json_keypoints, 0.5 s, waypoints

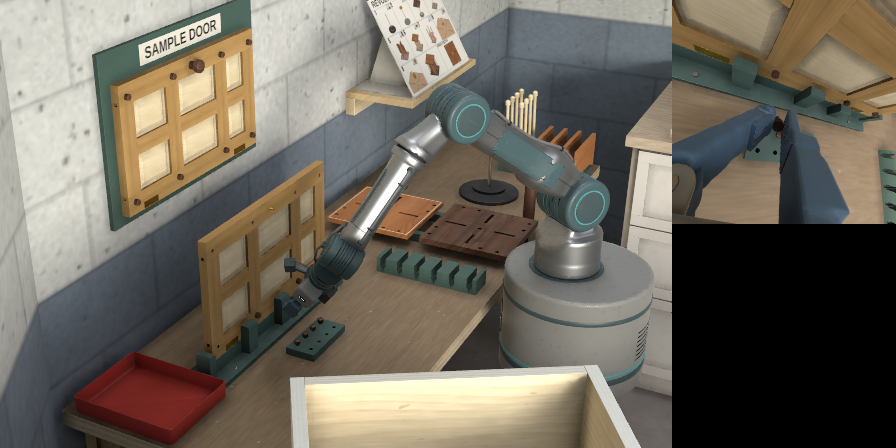R 536 400 122, 60 -27 -75, -12 -96 25, 12. Base. Camera -474 2214 1310, 40 -81 -43, -90 -45 0
{"arm": {"points": [463.8, 432.8, 211.9, 538.2, 415.4, 117.9, 534.3, 384.4, 126.1]}, "base": [0.0, 0.0, 0.000]}

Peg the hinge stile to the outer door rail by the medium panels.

{"arm": {"points": [460.7, 549.8, 122.4, 579.0, 539.7, 99.5, 574.1, 511.6, 105.0]}, "base": [0.1, 0.0, 0.000]}
